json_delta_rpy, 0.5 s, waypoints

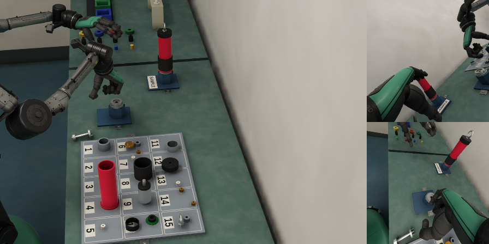R 479 -86 111, -33 7 -94, 85 46 -26, 24, tips 16 19 107, 16 74 108, 7 43 74, -10 40 66, -21 39 60. L 620 165 154, 39 -60 -70, -39 59 -71, 96, tips 15 12 123, 21 -106 124, 4 -106 125, -12 -107 122, -28 -104 102. Base. Camera -124 -1665 1184, 41 71 -58, 86 -50 0

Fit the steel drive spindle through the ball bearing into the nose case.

{"right": {"position": {"x": -39.7, "y": -17.1, "z": -27.6}, "rotation": {"roll": 17.5, "pitch": 3.1, "yaw": 30.1}, "thumb": {"thumb_x": 0.0, "thumb_y": -0.5, "thumb_z": 0.3}, "index": {"index_x": -0.1, "index_y": 0.4, "index_z": 0.1}, "middle": {"middle_x": 0.0, "middle_y": 0.1, "middle_z": 0.4}, "ring": {"ring_x": -0.3, "ring_y": 0.1, "ring_z": -0.2}, "little": {"little_x": 0.3, "little_y": 0.0, "little_z": 0.5}}, "left": {"position": {"x": 0.0, "y": 0.1, "z": -0.1}}, "base": {"forward": 0.0, "left": 0.1, "turn_left": 0.0}}
